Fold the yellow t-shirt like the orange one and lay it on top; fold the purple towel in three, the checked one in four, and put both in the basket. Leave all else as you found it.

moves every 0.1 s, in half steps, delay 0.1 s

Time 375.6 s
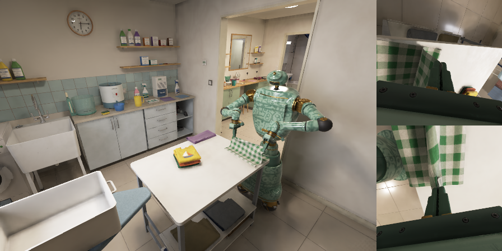C524 R603683600501600492425496434002e593647672 L644684534459585468433448447002e724618513

R500488500498502500500 L510488504
R508496503 L519494511
R511498506 L520498511
R515510510502496500500 L522512514
R522524516504494501500 L525524518502500498500
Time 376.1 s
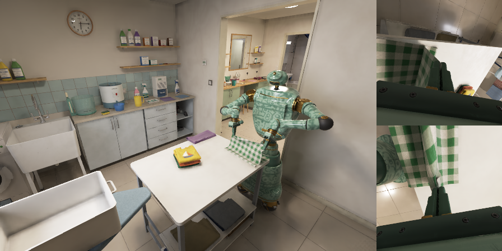C524 R601678598501600490423494436002e592645671 L644679533459585467433447448002e725616513

R525530518506492501500 L527530520
R525530518506492501500 L527530518
R525530518506492501500 L527532518
R524530518506492501500 L525532518502500498500
R524532518506492501500 L525532520
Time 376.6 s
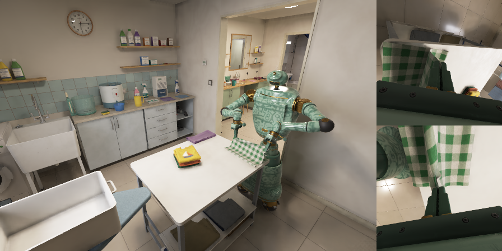C524 R607685602501600494428497431002e593649673 L651686538459585468433448447002e727620513

R525532518506492501500 L525532520502500498500
R525530518506492501500 L527530518
R525528518506492501500 L527530518500500498500
R522528516 L524528518500500498500
R520526515e517524511 L522528516
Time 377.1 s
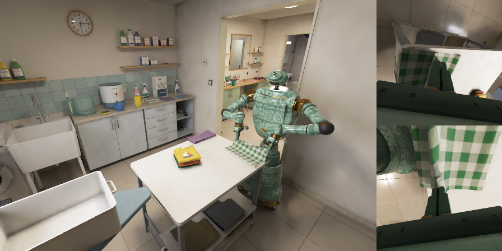C524 R613693606501600499432500427002e596653675 L657694542460586469432449447002e729626513

R518524515 L522528516
R520524513500498502500 L522526516
R518524513 L522526516
R519522511 L520524513e504512503
R511514508 L515516508
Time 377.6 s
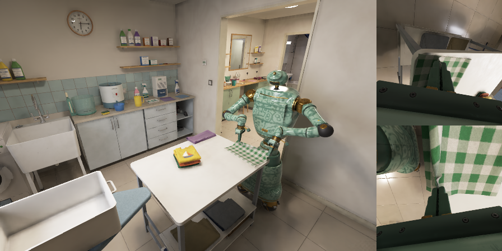C524 R619700610500600500433500425002e600659678 L662701546461586469432450447002e731631515

hold
hold
hold
R503504505 L503506505
R507510507 L509512507
R511514510 L513516510
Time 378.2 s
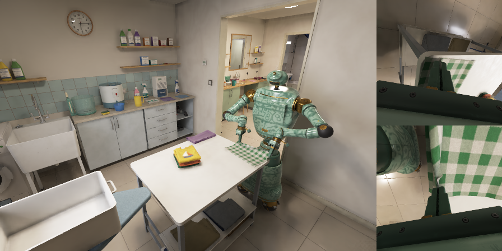C524 R621702611500600500433500425002e601660679 L665704548461587469432450446002e731632515

R511514510 L511514508
R509514509 L511516508
R507512507 L511514508
R505506505 L507508507
L504502503
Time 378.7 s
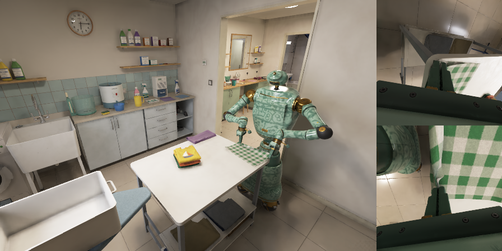C524 R623706613500600500433500425002e603662681 L668708550461587469432450446002e732635516

R500500502
hold
hold
R500498500500500500510 L500500500500500500510
R500500500500500500507 L500498500500500500507
R500500500500500500514 L498496500500500500509
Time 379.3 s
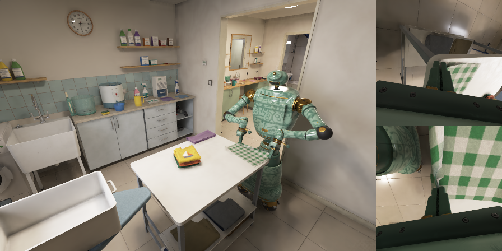C524 R623706613500600500433500425002e603663682 L668709550461587469432450446007e732635516

L496496497
R500498502500500500512 L498496498500500500510
R499496504 L506496503
R499496506 L513496510
R502496512 L518498515505500495500
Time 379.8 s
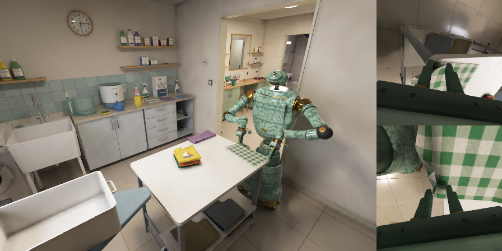C524 R623706614500600500433500425028e603662682 L668708550461587469432450446026e732635516

R507496517 L520500517507500491500
R509496520 L520502517510500487500
R507496521500500500503 L520502515510500487503
R507496521 L520500515510500487500
R507494519500502500503 L518496515510500487503
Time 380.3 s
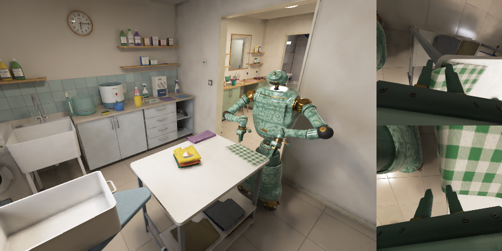C524 R624705618500600499433499425031e602662685 L673708554468591475428459444029e733634516

R505478521500512500500 L514482512510500485500e491476493
R501458522500522500500 L509466507510500485500e492464489
R494452513498530498500 L500456500
R490456500496534497500 L495454495502500498504
R489460494496534497500 L491456491
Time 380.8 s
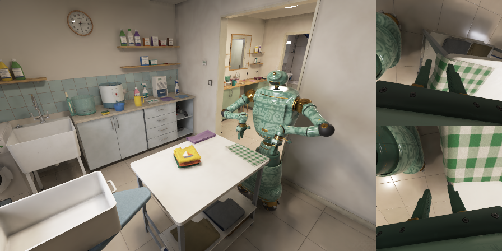C524 R625698623500600499424499435034e598657689 L676702557478596482425472441032e732628514

R489460494494534497504 L489456490498500502500
R488460496495536495500e485476504 L489456492
R486458496494536497500e485476504 L489456492498500502504
R489458494494534497500 L489456492
R489462494494532497500 L491458493498500502500
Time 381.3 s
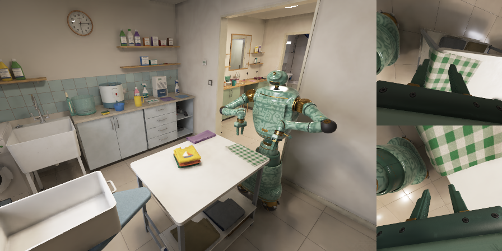C524 R621688621502600494407499463038e593650689 L673691554477595481425470441040e732621512

R492476497496520497500 L495474495
hold
L500498500
hold
hold
hold
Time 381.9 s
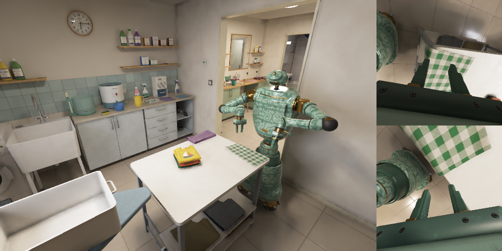C524 R620683621502600491403500477038e591646689 L672685553476595481425469441040e732617512

hold
hold
hold
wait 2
R491508491500516500500 L483508495502500498497
R481516479500532500497 L463514490505502495496
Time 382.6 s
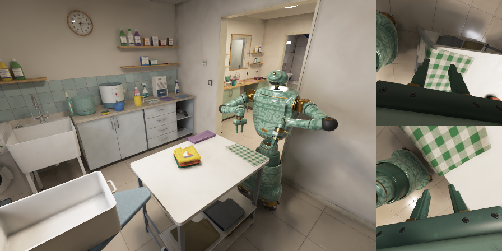C524 R620683621502600491403500477038e591646689 L672685553476595481425469442040e732617512

R476522472500538500500 L455518487507504491500
R478522472498538502500 L455518487507504491500
R480522475498538502500 L457518487505504493500
R480520475498538502497 L457516487505502493496
R478520474500536500500 L455516487505502493500
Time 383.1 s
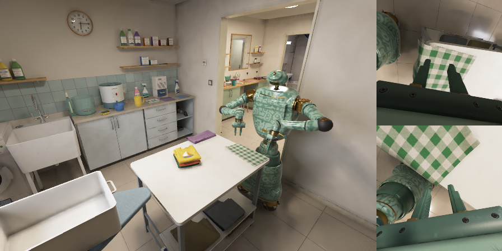C524 R614688614499600491400500508035e592648686 L661690550482597486422477442036e724619513

R478520472500536500500 L455518487505504493500
R478520472498538502500e509516481 L457518487505504493500
R480520475498538502496e511518481 L457516489505504493496
R480520475498538502500 L457516489505504493500
R480520475498536502500 L457518487505504493500
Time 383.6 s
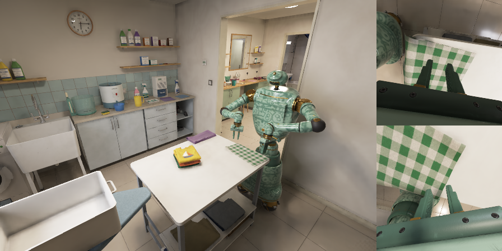C524 R609694607496600491409500541028e594651681 L649695547489599492419487443028e714621515

R480522475498536500500 L457518487507502493500
R480522475498536500496 L457518487505502493497
R481524477500534502500 L465520488503504496500
R483526481500530502500 L473526490
R484528483500528502500 L478528488500504500500
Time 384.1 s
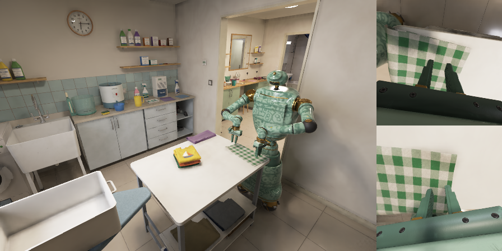C524 R603699601493599492425500566024e596653675 L639699544496600497417495445025e704624519

R484528483498528500500 L476528488500504500497
R484528483498528500500 L476530488500504502500
R486526484500524500497 L478528488500504502500
R491522491500516502500 L487522494
R499516496 L494516497
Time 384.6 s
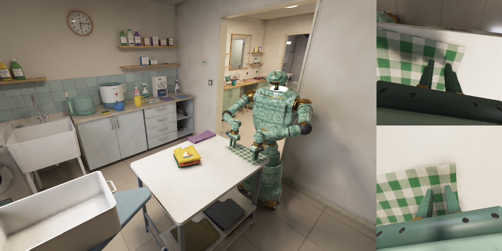C524 R599708596492599495447500585021e599656670 L632708540496600498414495449022e700630523

R500512500 L500512500
R502510500 L502510502
R500508500 L502506502
hold
hold
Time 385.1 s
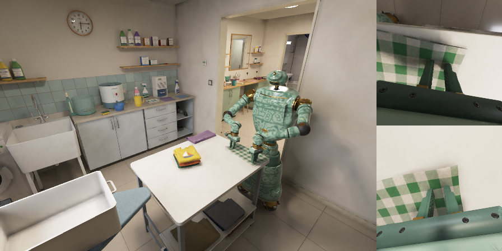C524 R598711595491599494449500586021e600657670 L631711540495600498414495449022e699631524

hold
R495502491500496500500 L499504494500498500500
R489502482500494500500 L498502488500494500500
R483502477500492500500 L499502484500492500500
R484502475500492500500 L497502483498492500500
R484502475500492500500 L499502484498492500500
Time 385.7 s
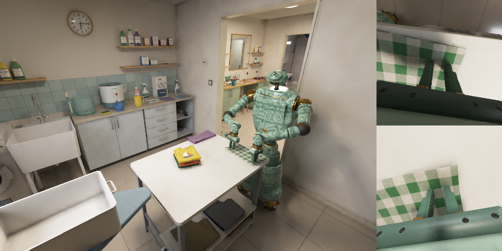C524 R596711592491599494446500584021e600657667 L631711538496600498416495446022e699631524

R484502475500492500500 L499504484500492500500
R483502477500492500500 L499504482500492500500
R483502477498494500500 L499502484500494500500
R484502475498494500500 L497502483498494502500
R483502477500492500500 L497502483498492502500
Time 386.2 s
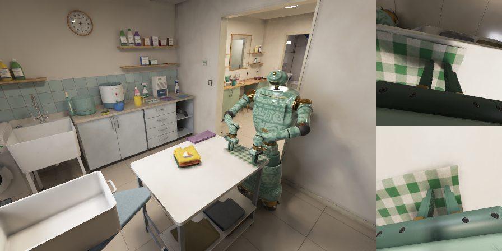C524 R592711586492599494441500581021e601655661 L630711534496600497419495441022e699631524

R490502484 L500502488
L501504494500498500500
hold
hold
hold
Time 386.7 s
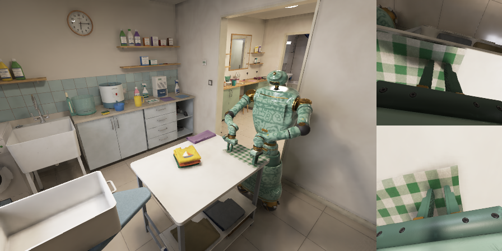C524 R590711583492599494438500579021e602654658 L630711532496600497422495438022e699631524

hold
R504488503500508500503 L502488500500500500503
R505472505500516500505 L504474503500500500504
R505464505500518502500 L505464505
R507464507498520502500 L507466507498500502500e506474491
R510476512492524501500 L509476509495500505500
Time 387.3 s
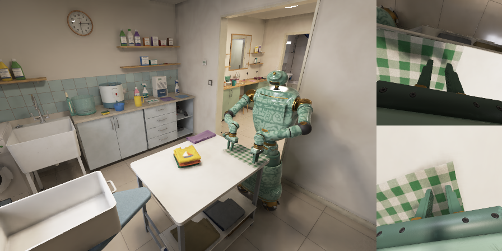C524 R591706584491599494447500585026e600653658 L631706533496600497422495438026e700629523

R514490514486528500503 L512488512493500509504
R516498517482530499500e500524540 L516494515492500511500
R516496515482530499500 L516496515490500513500
R514496516482530501500 L516496517490500513500
R514496514482530501504 L516496517492500513503
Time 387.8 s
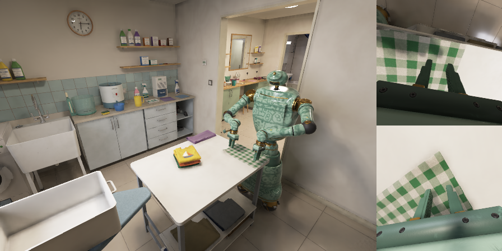C524 R594703587488598484470512595029e599656667 L634703536487598489423483439030e705626520

R516498517482528501500 L516496515492500511500
R514496516482528501500 L516496515490500511500
R514496516482530499500 L516496515490500513500
R514496516482530499504 L516496517490500513504
R514496516482530501500 L516496517490500513500
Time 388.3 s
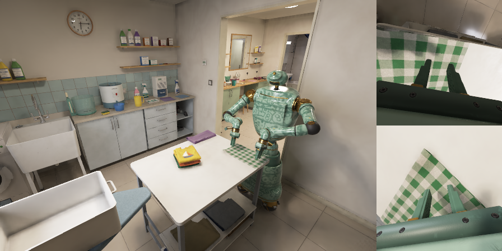C524 R598702591481594472496528596038e601660677 L638702540476595481425469441037e710627518

R514496516482530501500 L516494515490500511500
R514496516482530501500 L516496515492500511500
R514496516482530501503 L516496515492500513504
R514496516482530501500 L516496515490500513500e510504500
R513496518482530501500 L516494515490500513500
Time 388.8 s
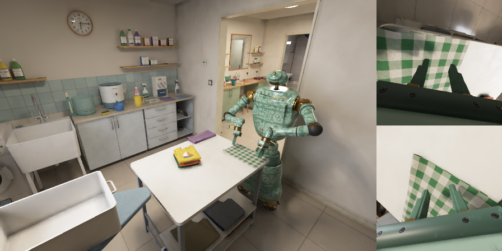C524 R601701595472589464519542589040e604664685 L642701543467591474429458444041e714629517

R513496518482530501500 L516494517490500513500
R513496518482530501504 L518496517490500511503
R513494518484530501500 L516496515490500511500
R513494518484530501500 L516494515490500513500
R513494518482530501500 L516494515490500513500
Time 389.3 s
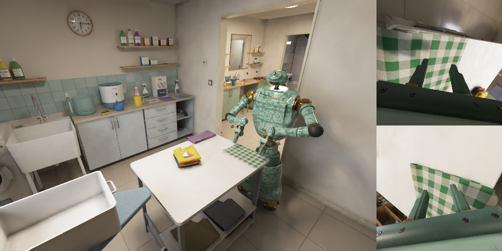C524 R604699600459582459543557570044e611669691 L646700548456583465435444449044e716631517

R511496518482530501504 L516494517490500513504
R511496518482530501500 L516496517490500511500
R511496518484528501500 L516496515492500511500
R508496511490518500500 L509496509495500507500
L504498503
